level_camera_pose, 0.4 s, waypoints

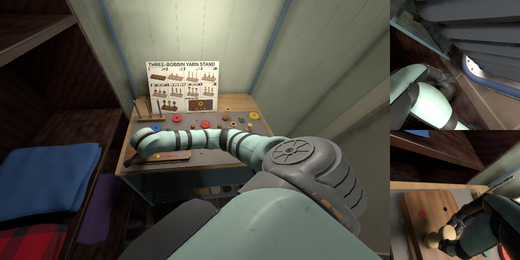R -203 520 298, -1 100 0, -60 0 80, 18, tips 12 23 104, 17 55 106, 3 52 104. L -211 968 -208, 4 96 -28, 13 -28 -95, 81, tips 13 10 103, 18 -89 104, 3 -90 105. Base. Head -36 48. Camera 1435, 3 77 63, 100 -4 0
R449630324499600500440500580018t500500500i500500500m500500500 L447742198504596472513472405081t500500500i500500500m500500500 B500500500 E500500

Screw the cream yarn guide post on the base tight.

R449630324500600500427500568022t500497500i500503500m500502500
